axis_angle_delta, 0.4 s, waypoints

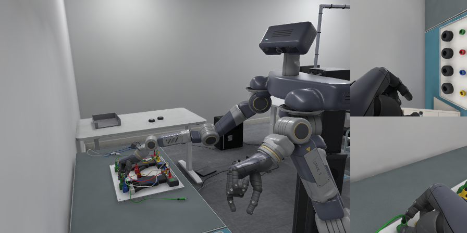R 776 -188 830, 27 47 -84, 86 -50 0, 0, tips 14 36 125, 17 55 126, 6 45 63, -10 43 56, -22 42 51. L 321 445 1073, 20 61 -77, -95 31 0, 12, tips 15 -28 125, 15 -67 126, 6 -44 74, -10 -40 66, -22 -39 59. Base. Camera 462 993 1451, 2 -97 -25, -100 -1 -4

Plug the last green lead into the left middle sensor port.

right position: 0.1 0.1 -0.5; rotation: 0.89 -0.27 0.36 0.2; thumb: 0.5 3.1 -1.3; index: 0.5 -3.0 -1.5; ring: 0.0 0.0 0.0; little: 0.0 0.0 0.0
left position: 0.0 0.0 0.0; gripper: 1.2; thumb: 0.0 0.0 0.0; index: 0.0 0.0 0.0; middle: 0.0 0.0 0.0; ring: 0.0 0.0 0.0; little: 0.0 0.0 0.0
base: 0.0 0.0 0.0
